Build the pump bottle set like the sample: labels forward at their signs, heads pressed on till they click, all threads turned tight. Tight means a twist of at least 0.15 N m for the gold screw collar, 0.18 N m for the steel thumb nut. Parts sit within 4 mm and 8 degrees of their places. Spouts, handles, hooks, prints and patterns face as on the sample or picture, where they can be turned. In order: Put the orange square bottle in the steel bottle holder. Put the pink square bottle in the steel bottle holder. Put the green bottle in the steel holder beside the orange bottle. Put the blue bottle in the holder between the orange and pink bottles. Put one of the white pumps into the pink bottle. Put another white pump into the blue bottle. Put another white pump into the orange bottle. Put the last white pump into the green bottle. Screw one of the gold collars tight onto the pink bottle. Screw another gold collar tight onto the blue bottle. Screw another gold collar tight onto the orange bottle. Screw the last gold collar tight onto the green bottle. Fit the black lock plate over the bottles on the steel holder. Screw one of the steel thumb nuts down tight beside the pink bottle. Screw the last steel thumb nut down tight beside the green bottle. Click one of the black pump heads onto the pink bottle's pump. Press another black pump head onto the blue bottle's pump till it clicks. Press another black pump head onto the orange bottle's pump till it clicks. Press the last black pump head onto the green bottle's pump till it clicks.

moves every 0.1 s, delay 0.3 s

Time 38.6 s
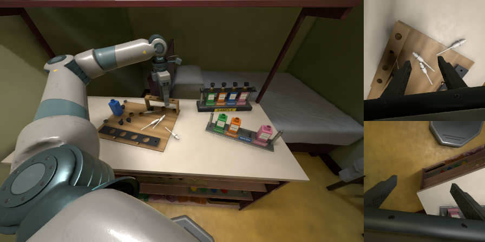C543 R612575270500600500418500557128e654523197 L474597391501600500541499409064e396544358 E534544

L411499517500474501500
L412499517500475501500
L412499517501475501500
L412499517500475501500
L414502517501475501500
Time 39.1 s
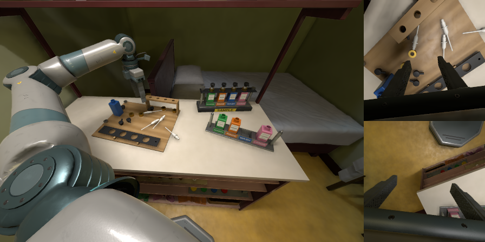C543 R612576270500600500418500557128e655523198 L438598399501600499571499430064e376548343 E534544

L419508516500476501500
L434514512501479501500
L457518508501485501500
L478516504501491501500
L492510501
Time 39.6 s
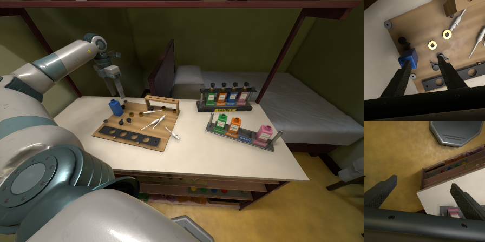C543 R612576270500600500418500557128e655523198 L404599407501600499591499458064e367551332 E534544

hold
hold
hold
hold
hold
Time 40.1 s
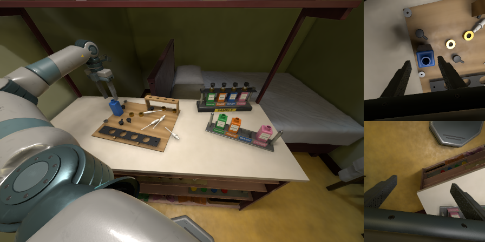C543 R612576270500600500418500557128e655523198 L392604409501600500596499471064e365552330 E534544

hold
L502498498
hold
hold
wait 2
L501511498
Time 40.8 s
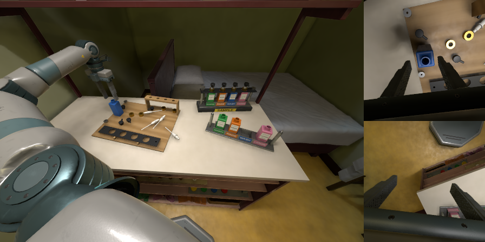C543 R612576270500600500418500557128e655523198 L393604409500600500596500471064e365552330 E534544

L502523497
L502533497
L501534498
L501525499
L501515498
hold
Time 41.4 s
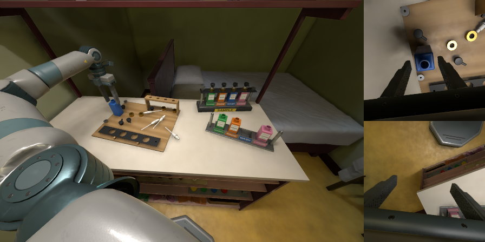C543 R612576270500600500418500557128e655523198 L393612409500600500596500471064e365552329 E534544

hold
hold
L500499499500500500477
hold
hold
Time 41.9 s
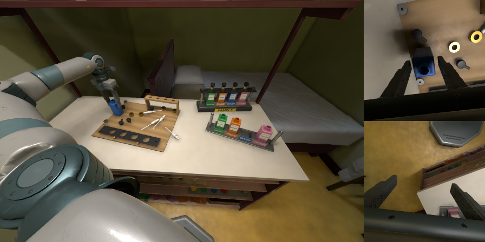C543 R612576270500600500418500557128e655523198 L394617408500600500596500471064e364552328 E534544

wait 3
L502486497
L508474494500499500500
L529469485500494500500
L552473473500489500500
L570480465500485501500
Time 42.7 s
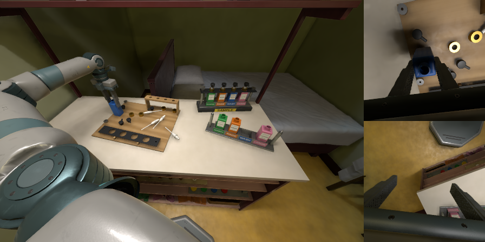C543 R612576270500600500418500557128e655523198 L394617408500600500596500471046e364552328 E534544

L578485460500484500500
L580488459499483500500
L581489458499483499500
L581490459499483499500
Re500500501 L582490459499483499500e527492532
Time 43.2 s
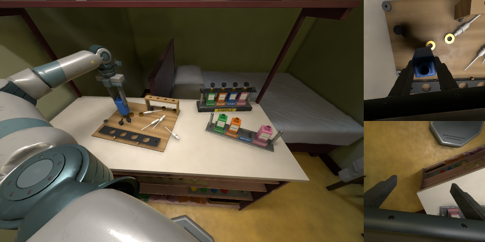C543 R612576270500600500418500557128e655523198 L413607399499600501599501485046e365551330 E534544

L583492461499483499500
L586492462500482499500
L588494464500482500500
L587496466500482500500
L587498468499483499500e565484548
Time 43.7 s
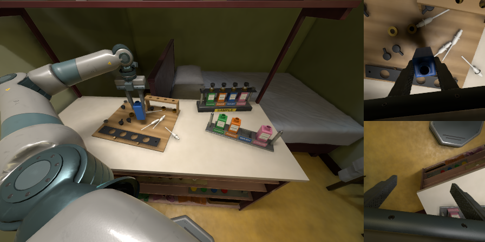C543 R612576270500600500418500557128e655523198 L444604384500600500600500508046e373550339 E534544

L587499469499483499500
L586499470499483499500
L586499470500483499500
L586499470500483499500
L586499470500483499500e590487528
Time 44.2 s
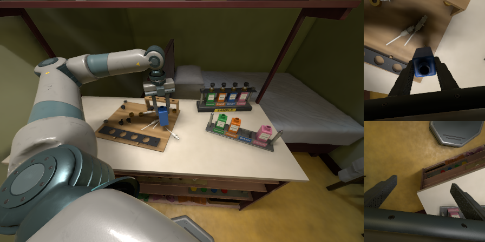C543 R612576270500600500418500557128e655523198 L479603371499600500595501532046e396544358 E534544

L586499471500483499500
L586499471500482499500
L586499471500482499500
L585499470500483499500
L585499471500483499500
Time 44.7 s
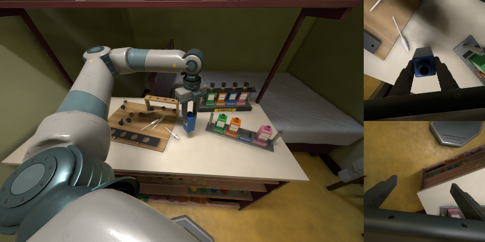C543 R612576270500600500418500557128e654523198 L513603359499600500585501553046e429539372 E534544

L585499471500483499500e591494490
L586499473501483499500e589493484
L586499478501483499500
L584499492501483499500
L580499509500483499500
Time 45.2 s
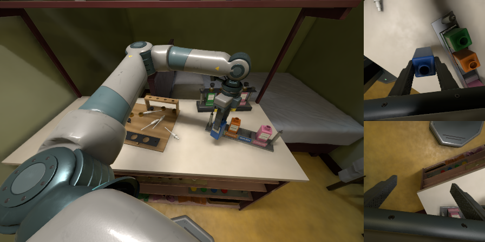C543 R612576270500600500418500557128e654523198 L547603348499600499570501572046e466536373 E534544

L565499531500484499500
L548500546501485499500
L528504545501488499500
L514508533501492499500
L505507519
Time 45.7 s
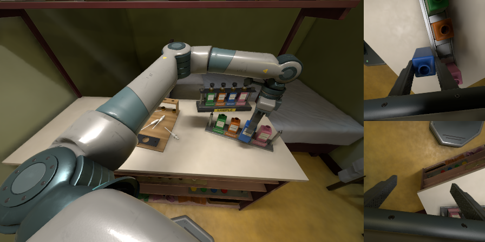C543 R612576270500600500418500557128e654523198 L580603346499600499551502586046e497535363 E534544

L500504509501498499500
hold
hold
hold
hold
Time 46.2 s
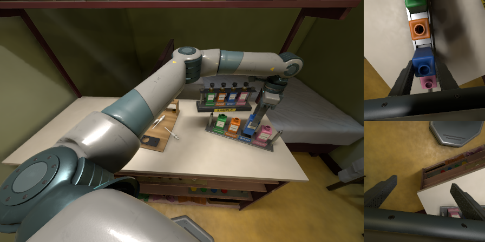C543 R612576270500600500418500557128e654523198 L589605357500600499541501591046e503538360 E534544

hold
hold
L496499501
hold
hold
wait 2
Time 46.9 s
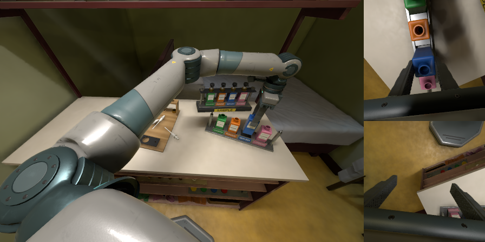C543 R612576270500600500418500557128e654523198 L588606358500600500541500591046e503538361 E534544

L499507499
L499515499
L499524499
L499529499
L499526499
L498521499
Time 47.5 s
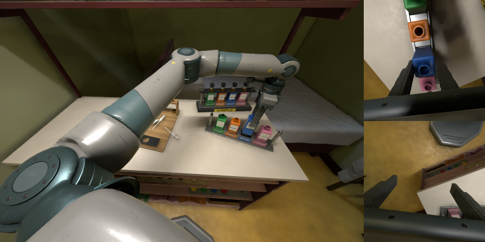C543 R612576270500600500418500557128e654523198 L588607358500600500541500591046e503539361 E534544

L498512500
hold
hold
hold
hold
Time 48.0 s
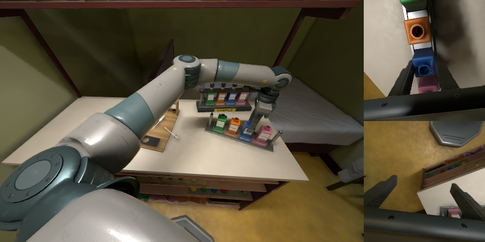C543 R612576270500600500418500557128e654523198 L588617358500600500541500591046e503544362 E534544

L498499499501500500511
hold
hold
L499499500
L499491500
L499476500
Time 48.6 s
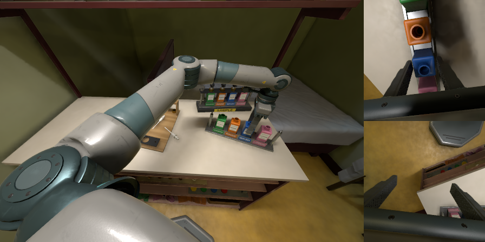C543 R612576270500600500418500557128e654523198 L588618358500600500541500591057e503545362 E534544

L487462504499504499500
L465457511498512499500
L443464519498521499500
L426476525497528499500
L418488528497532499476
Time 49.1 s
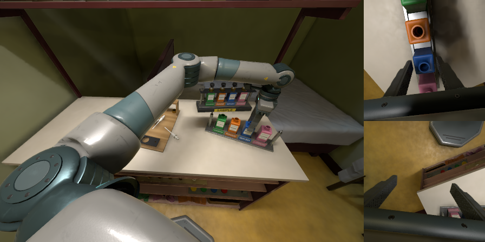C543 R612576270500600500418500557128e654523198 L587612358500600500541500591057e502541362 E534544

L415494529497533500500
L414497528497534500500
L414499528497534500500
L413500528496534500500
L412500529496534500500
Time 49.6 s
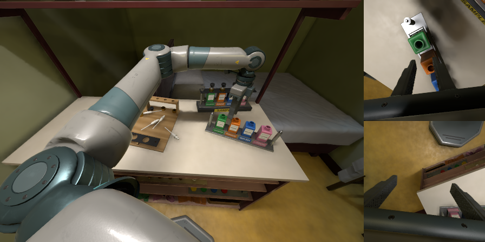C543 R612576270500600500417500557128e654523197 L561603368501600497571501571033e475538371 E534544

L413500529496534500500e426507496
L413499529497534500500e429505492
L414501529497534500500
L414505528497534500500
L415513527497534500500
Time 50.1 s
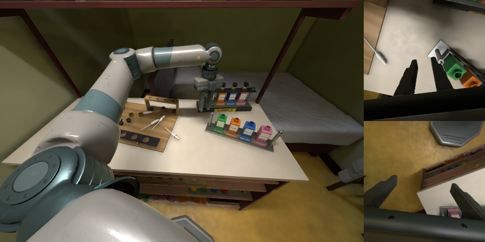C543 R612576270500600500418500557128e654523197 L527603380500600492595503531033e443542374 E534544

L417522527497534499500
L422533526497534499500
L427544524497534499500
L440546519498530500500
L459539511498523500500e481513492
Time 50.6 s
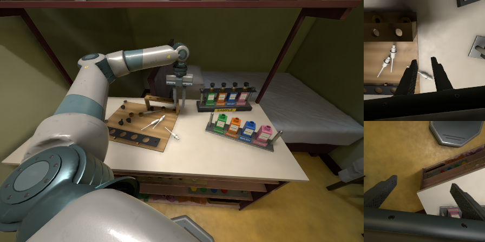C543 R612576270500600500418500557128e654523197 L493606392496599489599502484033e417546369 E534544

L478526505499514500500e492506497
L491513501500507500500
L497505499
hold
hold
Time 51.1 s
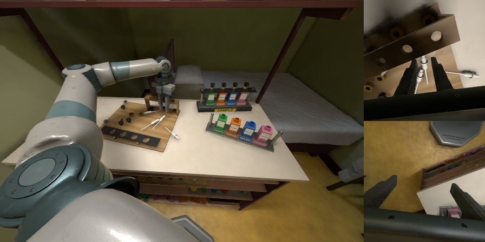C543 R612576270500600500418500557128e655523197 L472622399493599487586499449033e404552363 E534544

hold
hold
hold
L502499498
hold
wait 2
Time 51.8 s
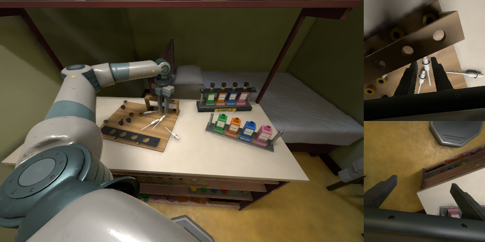C543 R612576270500600500418500557128e654523197 L471624400493599488585500447033e403552363 E534544

hold
L499508497500499500500
L499518496
L498526495500498501500
L498527495
L498521496500499500500
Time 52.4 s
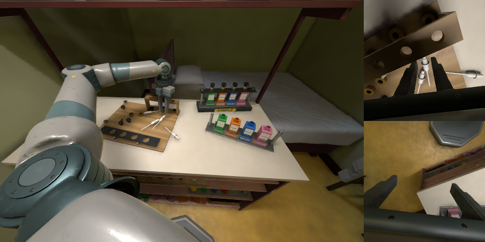C543 R612576270500600500418500557128e654523198 L472624399493599488585500447033e404552363 E534544

hold
L499505498
hold
hold
L500499499500500500467
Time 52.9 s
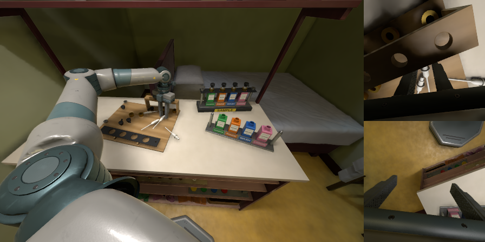C543 R612576270500600500418500557128e654523197 L471633398492599487586500449033e403556363 E534544

hold
hold
hold
hold
hold
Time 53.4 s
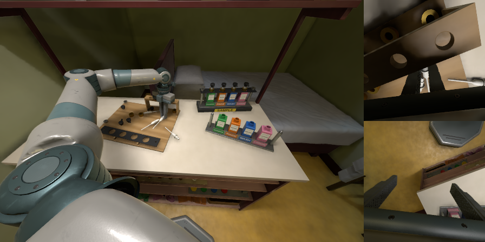C543 R612576270500600500418500557128e654523197 L471634398492599487586500449013e403556363 E534544

L501485499501500500500
L506471497502500499500
L523455493508500496500
L541446487513499493500
L556441482518499491500
L564440480520499490500e517478508
L566440479521499489500
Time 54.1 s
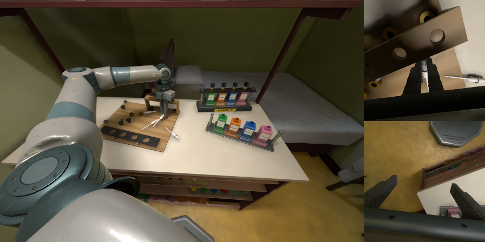C543 R612576270500600500418500557128e655523197 L473627397494599490586500449013e403554363 E534544

L567439479521498488500
L567439478521498488500
L568440478521499488500
L570444477521499489500e553472515
L573449476521499489500
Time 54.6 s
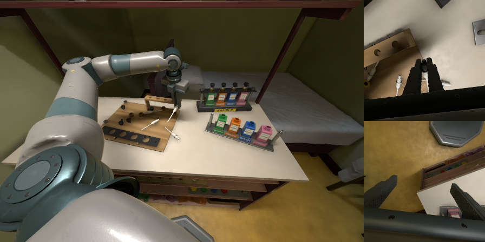C543 R612576270500600500418500557128e654523198 L497604390507598517587502451013e409546365 E534544

L577458474521499489500
L581467472521499488500
L583477471521499488500e589484507
L584486470521499488500
L584491469522499488500
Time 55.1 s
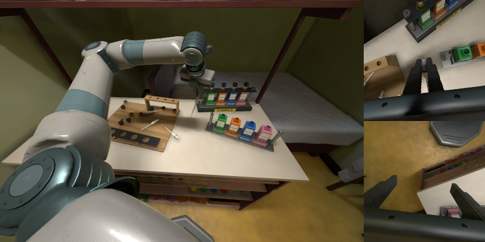C543 R612576270500600500418500557128e654523198 L525582381521587545588503453013e430535371 E534544

L585493468522499488500e603489486
L585493468522499488500e603478475
L585492468522499488500e602461461
L584492467521499489500e601458449
L582492468521499489500e599455436
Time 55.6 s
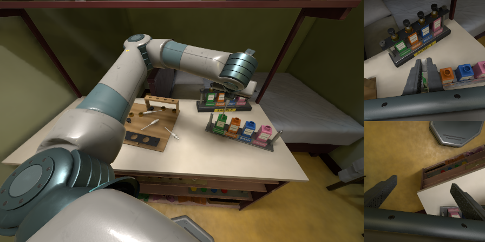C543 R612576270500600500418500557128e654523198 L559576370532566568590502456013e468531371 E534544

L574492471520499490500e588467435
L564493475518499491500e575478437
L546499483513500493500e555488450
L528504490509500495500e537497466
L513505496e520501482
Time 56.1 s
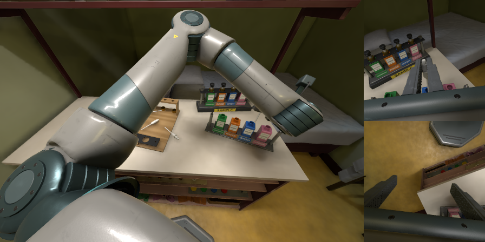C543 R612576270500600500418500557128e654523198 L593574357538538584591501459013e508515351 E534544

hold
L500501499
hold
hold
hold
